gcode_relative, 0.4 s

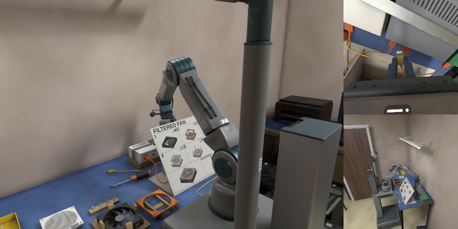R 579 -171 124, -13 -5 -99, 46 -89 -1, 15. Base. Camera -327 590 612, 73 -62 -28, -66 -75 -3

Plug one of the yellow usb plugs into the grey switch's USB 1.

G91 G1 X-12.0 Y-47.1 Z-45.4 A-0.2 B-0.2 C-25.1 S0.0
